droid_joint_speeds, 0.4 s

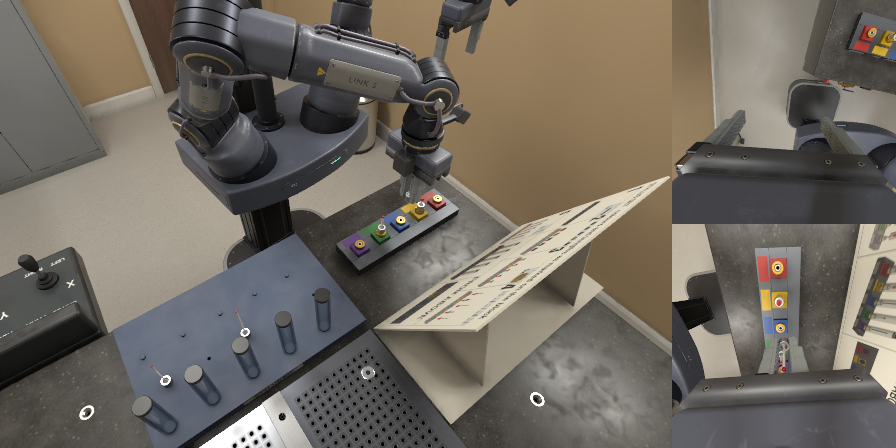R joints -12 43 29 86 -37 72 -34, 465 -5 128, 0 0 -100, 100 -6 0, 15. L joints -13 -10 -11 109 -22 82 5, 311 301 239, 0 0 -100, 0 -100 0, 110. Torso joints 495. Base. Camera 762 -464 664, -48 43 -77, 67 74 0

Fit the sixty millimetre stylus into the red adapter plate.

[-0.23, 0.32, 0.11, -0.33, -0.12, 0.13, -0.48, 1.00, 0.00, 0.00, 0.00, 0.00, 0.00, 0.00, 0.00, 0.00, 0.000, 0.000, 0.000, 0.000]
